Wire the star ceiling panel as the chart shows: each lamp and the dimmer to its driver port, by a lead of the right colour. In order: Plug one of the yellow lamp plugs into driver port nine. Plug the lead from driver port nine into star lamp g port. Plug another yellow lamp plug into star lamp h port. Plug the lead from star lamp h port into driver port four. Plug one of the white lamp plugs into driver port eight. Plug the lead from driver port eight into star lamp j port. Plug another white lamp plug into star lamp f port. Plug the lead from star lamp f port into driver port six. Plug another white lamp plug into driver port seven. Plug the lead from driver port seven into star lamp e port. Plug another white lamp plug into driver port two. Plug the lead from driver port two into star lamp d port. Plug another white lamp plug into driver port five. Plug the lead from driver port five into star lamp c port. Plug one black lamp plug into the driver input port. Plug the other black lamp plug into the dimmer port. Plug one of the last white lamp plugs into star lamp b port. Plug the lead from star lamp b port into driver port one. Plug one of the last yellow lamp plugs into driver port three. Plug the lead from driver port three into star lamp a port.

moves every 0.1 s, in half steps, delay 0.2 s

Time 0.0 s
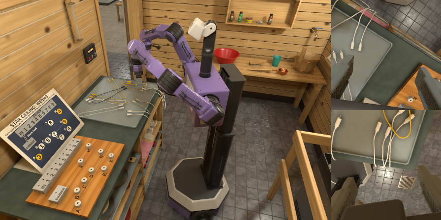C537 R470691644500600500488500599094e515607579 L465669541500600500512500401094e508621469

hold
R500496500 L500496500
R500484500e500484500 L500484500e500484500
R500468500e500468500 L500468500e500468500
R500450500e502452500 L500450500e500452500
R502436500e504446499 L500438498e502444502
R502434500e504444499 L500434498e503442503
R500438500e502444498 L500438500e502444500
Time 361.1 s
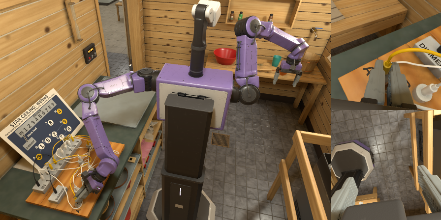C537 R670662529500600500597500476094e594577510 L403732394434558453442500581011e412646477

L496526499
L496530499
hold
L496522499503500497500
hold
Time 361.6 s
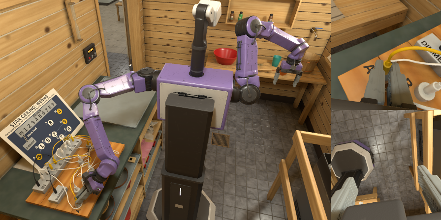C537 R671662529500600500597500476094e594577510 L403734394434558453442500581011e413647476

hold
hold
L498514502
L498506502503500497500
L498502502
L498498502500500498500
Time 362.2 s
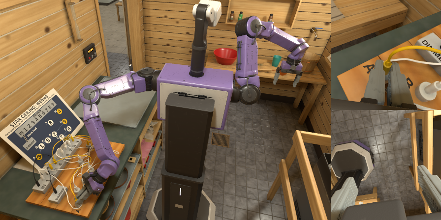C537 R671662529500600500597500476094e594577510 L403734394434558453442500581011e413647476

L500498502500500500500
hold
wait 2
L500500502
L500504502500500500510
L500504502500500500506
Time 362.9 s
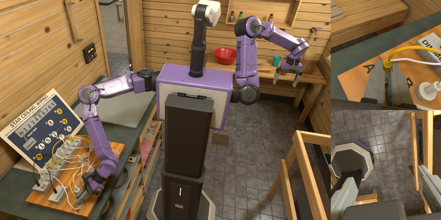C537 R670662529500600500597500476094e594577510 L403734394434558453442500581011e413647477

hold
hold
L502500500
L514488509
L529476519
L548458533
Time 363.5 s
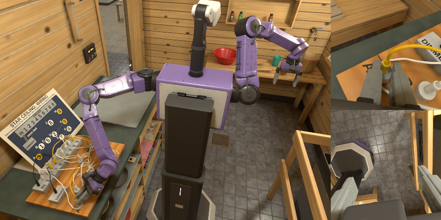C537 R670662529500600500597500476094e594577510 L403735394434558453442500581017e412647477

L560446544500500500506
L564444545
L557448539
L537466527
hold
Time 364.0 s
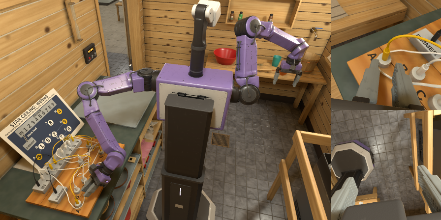C537 R670662529500600500597500476094e594577510 L412727401434559452442500581023e410645483

hold
L502500500
hold
hold
hold
L496482507500500498500
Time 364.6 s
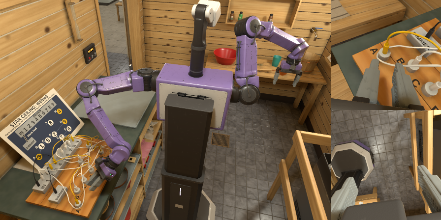C537 R670662529500600500597500476094e594577510 L417723404434559453442500581023e410644485

L491460514499500494500
L479426532499500485500
L469402548497500477500
L455400572497500467500
L447412591495500456500
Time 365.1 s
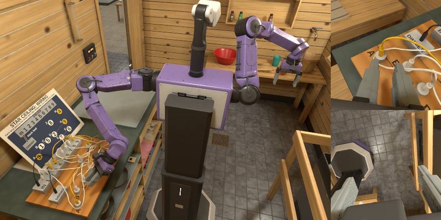C537 R670662529500600500597500476094e594577510 L415715407437562453442503581023e408642491

L438436605495502450500
L434456613495502448500
L436462615497502448500
L438458615499504451500
L439450618501506451500
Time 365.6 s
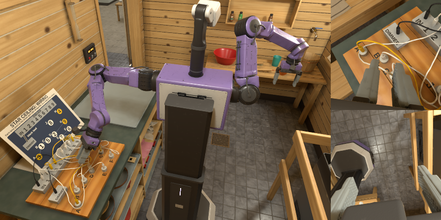C537 R670662529500600500597500476094e594577510 L402700429462579452448525582023e415650538

L440450622502508451500
L445458631504510452500
L447472640506512452500
L453484647509516457500
L460492653514518462500
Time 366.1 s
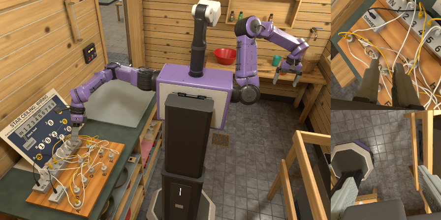C537 R670662529500600500597500476094e594577510 L390691454487588455464539585023e429655556

L473498658519522469500
L485500663523526478500
L496500665527528488500e572476553
L509498666529532498500
L521498664531532507500
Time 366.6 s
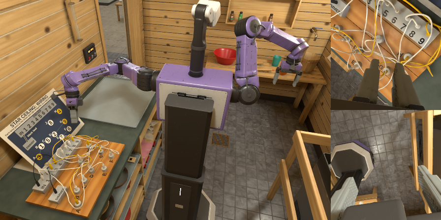C537 R670662529500600500597500476094e594577510 L385690486499594466486533593023e441652566

L528500660532534513500
L528500633528528514500
L523500599522522513500
L514500558e546498512
hold
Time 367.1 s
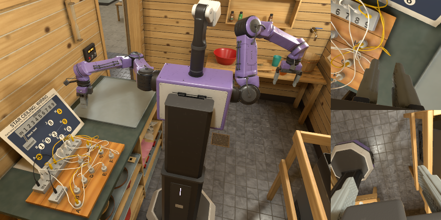C537 R671662529500600500597500476094e594577510 L390690516486598485504515599023e462648576

L500500510
L499500504502502500500
hold
hold
hold
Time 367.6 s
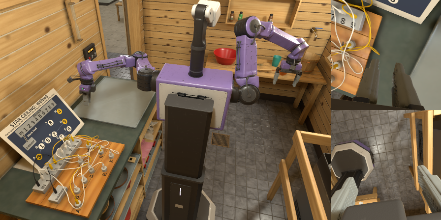C537 R670662529500600500597500476094e594577510 L390690519484598489507512599023e464648576

hold
hold
hold
hold
L500500500
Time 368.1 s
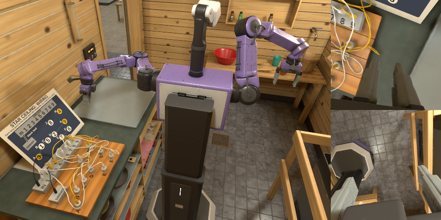C537 R670662529500600500597500476094e594577510 L390690519484598489507512599023e464648576

hold
hold
hold
hold
hold
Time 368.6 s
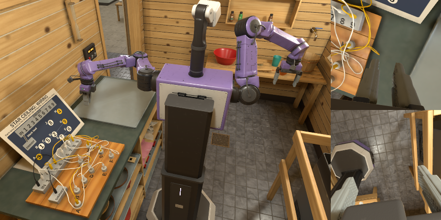C537 R670662529500600500597500476094e594577510 L390690519484598489507512599023e464648576

done
